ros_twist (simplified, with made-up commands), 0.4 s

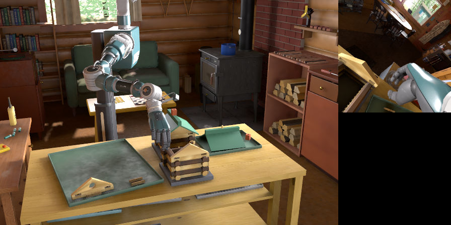R 380 -739 178, -2 -1 -100, 47 -88 0, 22, tips 15 28 125, 23 66 125, 6 65 126, -10 41 66, -21 39 60. Base. Camera 611 -2088 810, -14 93 -34, 99 14 -2

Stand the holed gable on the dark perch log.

twist: {linear: {x: -0.200, y: -0.090, z: -0.051}, angular: {x: 0.01, y: -0.01, z: 0.08}}
gripper: {position: 0.022}
thumb: {thumb_x: 0.000, thumb_y: 0.000, thumb_z: 0.000}
index: {index_x: 0.000, index_y: 0.000, index_z: 0.000}
middle: {middle_x: 0.000, middle_y: 0.000, middle_z: 0.000}
ring: {ring_x: 0.000, ring_y: 0.000, ring_z: 0.000}
little: {little_x: 0.000, little_y: 0.000, little_z: 0.000}
cmd_vel: {linear: {x: 0.000, y: 0.000}, angular: {z: 0.000}}
